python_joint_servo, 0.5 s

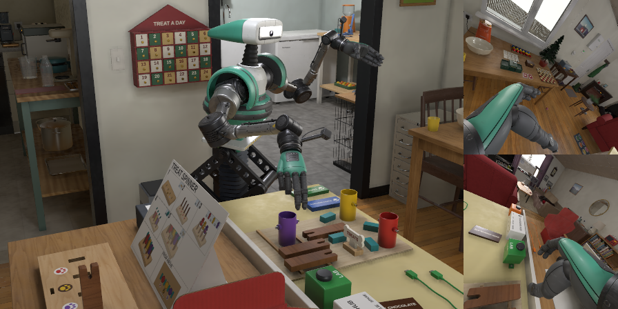R joints 29 74 0 67 31 -70 54, 449 -764 1012, 14 -19 -97, 28 -93 22, 62, tips 15 8 124, 24 85 125, 6 85 125, -10 40 66, -21 39 59. L joints 36 58 17 127 67 -82 98, 479 306 1237, 55 -75 -37, -77 -62 13, 96, tips 15 12 123, 21 -106 124, 4 -106 125, -13 -107 122, -28 -104 102. Torso joints 238. Base. Camera 751 -2041 1592, -34 88 -32, 93 36 -1
right.servo_j([0.511, 1.294, 0.002, 1.174, 0.546, -1.220, 0.941])
right.gripper.move(0.062)
right.move_thumb(0.015, 0.008, 0.124)
right.move_index(0.024, 0.085, 0.125)
right.move_middle(0.006, 0.085, 0.125)
right.move_ring(-0.010, 0.040, 0.066)
right.move_little(-0.021, 0.039, 0.059)
left.servo_j([0.624, 1.004, 0.305, 2.217, 1.166, -1.423, 1.704])
left.gripper.move(0.096)
left.move_thumb(0.015, 0.012, 0.123)
left.move_index(0.021, -0.106, 0.124)
left.move_middle(0.004, -0.106, 0.125)
left.move_ring(-0.013, -0.107, 0.122)
left.move_little(-0.028, -0.104, 0.102)
torso.move(0.238)
base.move(0.000, 0.000, 0.000)

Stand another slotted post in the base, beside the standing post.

right.servo_j([0.818, 1.039, -0.275, 0.863, 0.420, -1.134, 0.394])
right.move_ring(-0.010, 0.040, 0.065)
left.servo_j([0.621, 1.003, 0.309, 2.217, 1.166, -1.424, 1.702])
base.move(0.000, 0.000, 0.001)
